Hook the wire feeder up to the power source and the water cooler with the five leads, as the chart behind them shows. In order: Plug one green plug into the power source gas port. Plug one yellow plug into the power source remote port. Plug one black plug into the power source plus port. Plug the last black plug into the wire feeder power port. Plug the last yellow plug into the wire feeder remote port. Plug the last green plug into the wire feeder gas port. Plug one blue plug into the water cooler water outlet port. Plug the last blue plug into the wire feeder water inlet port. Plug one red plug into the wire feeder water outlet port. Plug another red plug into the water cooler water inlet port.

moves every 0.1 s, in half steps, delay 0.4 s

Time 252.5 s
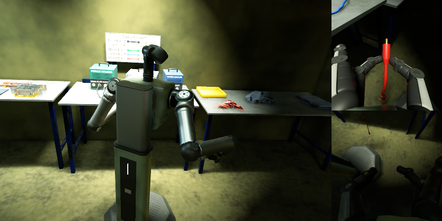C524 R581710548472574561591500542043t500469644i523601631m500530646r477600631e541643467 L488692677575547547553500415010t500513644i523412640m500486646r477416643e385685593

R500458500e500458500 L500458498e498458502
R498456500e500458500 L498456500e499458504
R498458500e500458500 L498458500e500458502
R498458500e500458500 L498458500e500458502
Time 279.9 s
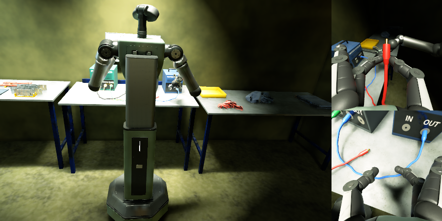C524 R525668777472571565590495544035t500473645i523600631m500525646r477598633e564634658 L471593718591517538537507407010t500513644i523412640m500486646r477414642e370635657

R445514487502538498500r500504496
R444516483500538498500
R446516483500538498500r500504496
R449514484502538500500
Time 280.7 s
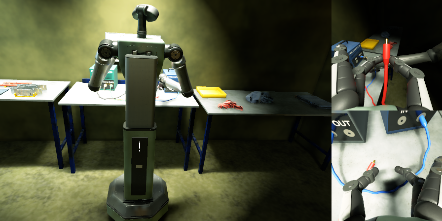C524 R503674777510572569599495491035t500473645i523600631m500525646r477598633e555635672 L471593717591517538537507407010t500513644i523412640m500486646r477414642e370635657

R445510487500536500500
R466504491498522500500
R487500494498508500500r500504496
hold
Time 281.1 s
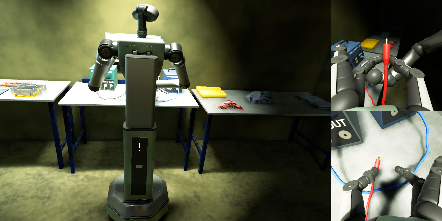C524 R492678774529571564593494464035t500473645i523600631m500525646r477598633e544625697 L471593718591517538537507407010t500513644i523412640m500486646r477414642e370635657

hold
hold
Rr500504496
hold
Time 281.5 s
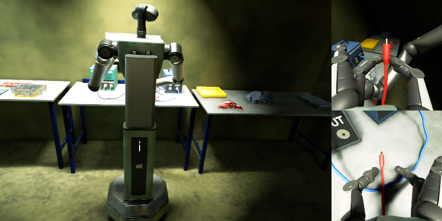C524 R486680773538572558587494451035t500473645i523600631m500525646r477598633e537623702 L471593717591517538537507407010t500513644i523412640m500486646r477414642e370635657

R500500498
R501518518497500505500
R507542539493502507500
R513558538491502508500r500504497
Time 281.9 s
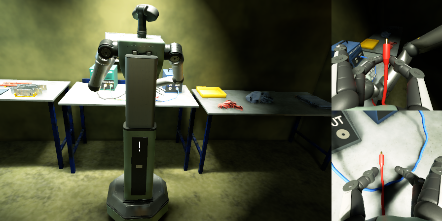C524 R486680773538572558587494451035t500473645i523600631m500525646r477597634e536623702 L471593717591517538537507407010t500513644i523412640m500486646r477414642e370635657

R512556533493502507500
R507550519497500505500
R503540504r500504496
R501528496
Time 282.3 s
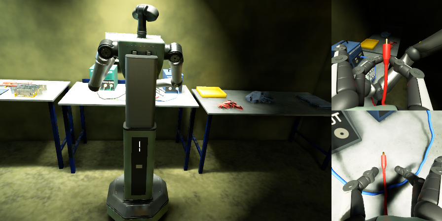C524 R486686779536575555587495450035t500473645i523600631m500525646r477597634e529631692 L471593717591517538537507407010t500513644i523412640m500486646r477414642e370635657

R502518498500500502500r500504497
R502508498r500502498
R502506498r500504497
Rr500502498
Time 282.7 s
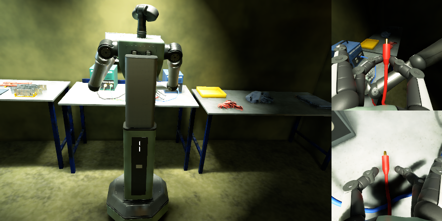C524 R487695783534578553587496450035t500473645i523600631m500525646r477600632e524634688 L471593717591517538537507407010t500513644i523412640m500486646r477414642e370635657

hold
Rt500499501i500503498m500499500
R504504497500500502500t500503501m500496500
R506502499503500506500
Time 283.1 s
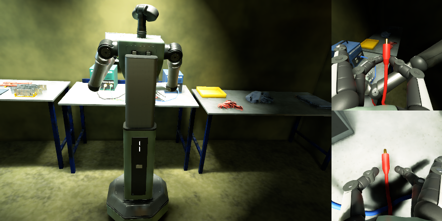C524 R487697783533578554587498450034t500474644i523600631m500525646r477603629e523635687 L471593717591517538537507407010t500513644i523412640m500486646r477414642e370635657

Rt500504500m500496500
R506502499502500502500t500505500m500496500
R504504499t500505500m500496500
R504506497t500505500m500496500
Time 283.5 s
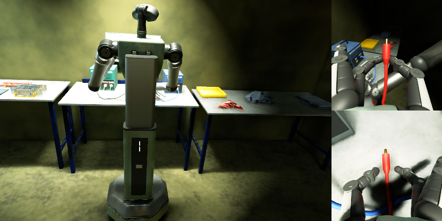C524 R487697783532578554587499450031t500475645i523602630m500523646r477601630e524636686 L471593717591517538537507407010t500513644i523412640m500486646r477414642e370635657

Rt500505500m500496500 Lt500476488m500540473
Rt500505500m500496500
R505508495t500505500m500496500
Rt500505500m500495500
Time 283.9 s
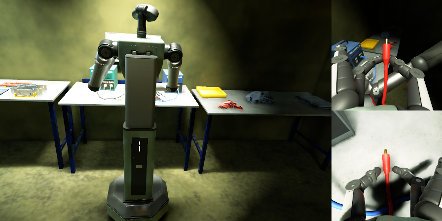C524 R487697783531578555587501450022t500480645i523603629m500519646r477602630e524636685 L471593717591517538537507407010t500513644i523412640m500486646r477414642e370635657

Rt500505500m500500501
R506508497t500506498i500499501m500493497
Rt500517493i500495504m500476489r500498502
Rt500526487i500494505m500463478r500496504
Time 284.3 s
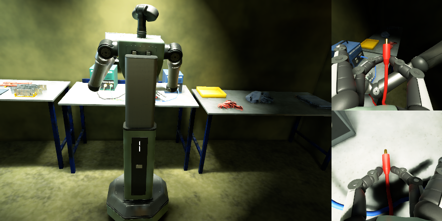C524 R487697783530577556587501451015t500483645i523603629m500515647r477602630e524636685 L471593717591517538537507407010t500514644i523412640m500486646r477414642e370635657

R507498495t500528485i500494505m500461475r500493505
R507486495i500494505r500492506
R504464497i500494505e519490515
R500446500t500523488i500493505m500468481r500493504e524486522
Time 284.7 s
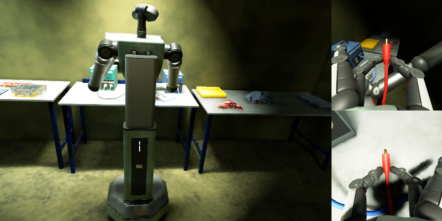C524 R487697783530577556587502451010t500484645i523600631m500512646r477600632e524636685 L471593717591517538537507407010t500514644i523412640m500486646r477414642e370635657

R500456500t500517492i500493504m500476488r500493504
R500482498i500494504r500493504
Rt500513495i500494504m500481492r500493504
Ri500494504m500481491r500493504
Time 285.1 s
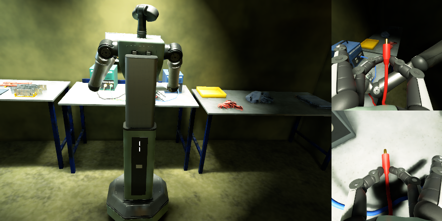C524 R488692783531577555587501450009t500485645i523593637m500512646r477593637e528635687 L471593717591517538537507407010t500514644i523412640m500486646r477414642e370635657

Ri500498501r500493504
hold
hold
R502498500i500499500
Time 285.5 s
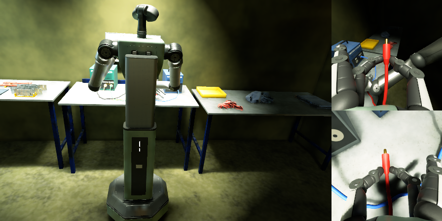C524 R488689783531578555587501450010t500485645i523586642m500512646r477584642e529634688 L471593717591517538537507407010t500514644i523412640m500486646r477414642e370635657

hold
Ri500498501
Ri500497501
hold
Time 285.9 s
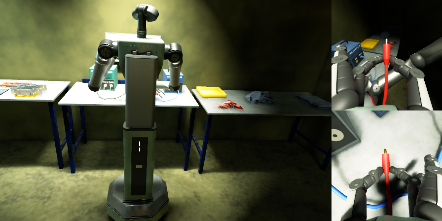C524 R488689783531578555587501450010t500485645i523584642m500512646r477578645e529634688 L471593717591517538537507407010t500514644i523412640m500486646r477414642e370635657

R500508498
R502532498500498502500i500497501
R501544496
R501536496t500515494m500479490
R499520496m500480490
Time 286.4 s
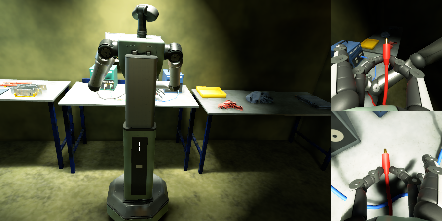C524 R488689783531578555587501450010t500485645i523580644m500512646r477578645e529634688 L471593717591517538537507407010t500514644i523412640m500486646r477414642e370635657

R505518493t500516493m500477489r500498501
R507516493t500519491m500473486
Rt500521490m500470483r500497501
Rt500524488m500466480
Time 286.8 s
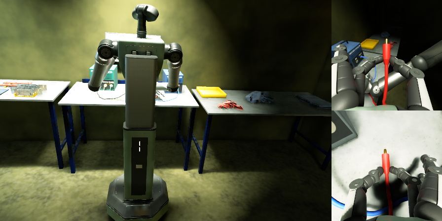C524 R487695784530578555587501452010t500485645i523578645m500512646r477582644e525636686 L471593717591517538537507407010t500514644i523412640m500486646r477414642e370635657

Rt500514494m500480490r500498501
Rt500501500m500498500r500500501
Rt500499500m500501500r500499501
Rt500499500r500499501
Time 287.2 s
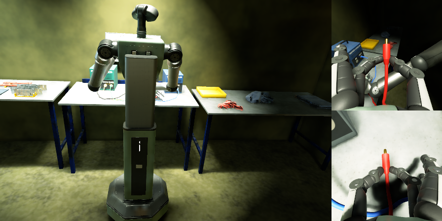C524 R487696784531578555588499452009t500485645i523578645m500512646r477582643e524636687 L471593717591517538537507407010t500514644i523412640m500486646r477414642e370635657

Rt500499499m500500499r500498501
Rt500498500m500501500
Rt500495500m500504500
Rt500495500i500511494m500506500r500504498
Ri500514492r500506496
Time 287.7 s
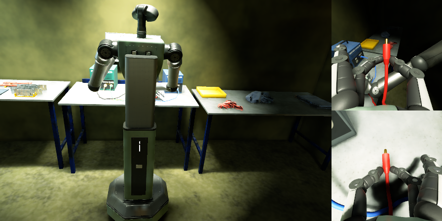C524 R487696783531578555588499452012t500484645i523578645m500514647r477586642e524636686 L471593717591517538537507407010t500514644i523412640m500486646r477414642e370635657

Ri500518490r500514489
Ri500514491r500512490
Ri500510493r500513489
R504504497i500505495r500510491
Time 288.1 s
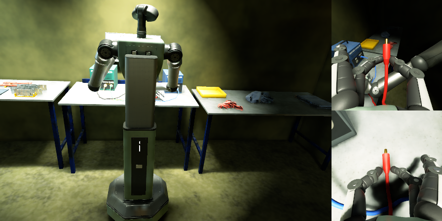C524 R487696783531578555587499451020t500480645i523583642m500518647r477590640e524636686 L471593717591517538537507407010t500514644i523412640m500486646r477414642e370635657

R504502499r500505495
R504502501i500504496r500500499
R506504501i500502498
R506504501r500500499
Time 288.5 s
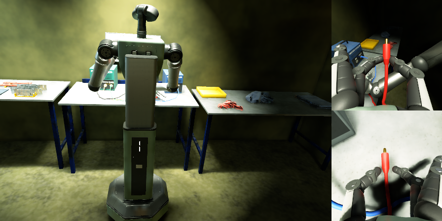C524 R488697783530578555587501451024t500479645i523598633m500520647r477600632e525636685 L471593717591517538537507407010t500514644i523412640m500486646r477414642e370635657

Rr500498502
Rt500499501i500502498
Lt500475487m500539475
Rr500499500
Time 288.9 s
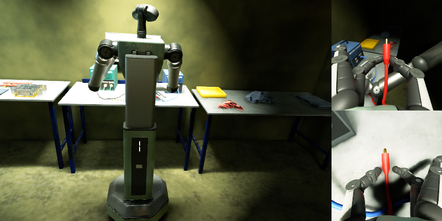C524 R488697784529578556587502451023t500479644i523598633m500520646r477600631e525637684 L471593717591517538537507407010t500514644i523412640m500486646r477414642e370635657

R506504501t500502500i500506495m500497500r500503497
R507504503t500504500m500495500
R507506505
R509506503t500504500i500503497m500495500
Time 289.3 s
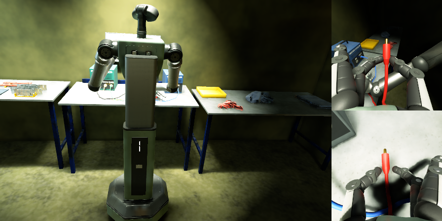C524 R488697784529578556587502451023t500479645i523596635m500520646r477600632e525637685 L471593717591517538537507407010t500514644i523412640m500486646r477414642e370635657

Rt500504500m500495500
Rt500503499m500494498r500502498
Rt500513495i500499501m500479490r500499500
Rt500523489i500497502m500466480r500496503
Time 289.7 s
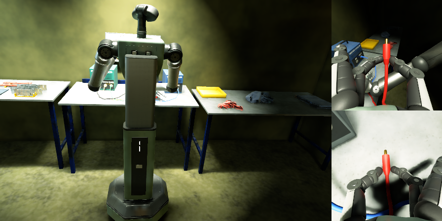C524 R488697785529578556587502451016t500482644i523602630m500516647r477601631e524636685 L471593717591517538537507407010t500514644i523412640m500486646r477414642e370635657

Rt500526486i500494504m500464476r500494505
Rt500527486i500493505m500465478r500493506
R504502499i500493505r500492506
R504494499i500493504r500492506
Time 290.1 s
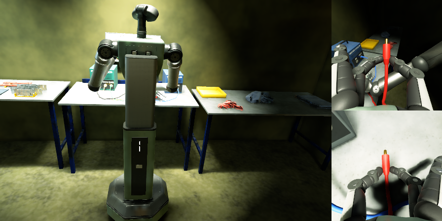C524 R488697785529578556587502451011t500483644i523599633m500512645r477599632e524636685 L471593717591517538537507407010t500514644i523412640m500486646r477414642e370635657

R504478499i500493504r500492506
R502456500i500493504
R502452498t500525487i500493504m500467480r500495503e523490514
R500472498t500519491i500493504m500475487
